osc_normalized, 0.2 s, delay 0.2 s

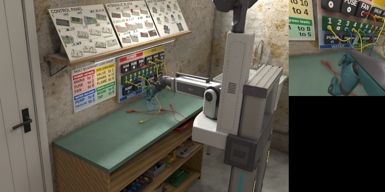R 656 -206 145, 30 33 -89, 73 -68 0, 20, tips 17 21 105, 17 75 105, 6 36 86, -8 32 78, -18 32 70. Base. Camera -442 1657 1027, 48 -80 -37, -85 -52 2

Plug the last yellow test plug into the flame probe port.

[-0.059, 0.133, -0.183, 0.037, -0.007, 0.233, 0.56, 0.000, 0.000, 0.000, 0.000, 0.000, 0.000, 0.000, 0.000, 0.000, 0.000, 0.000, 0.000, 0.000, 0.000, 0.000, 0.000, 0.000, 0.000]
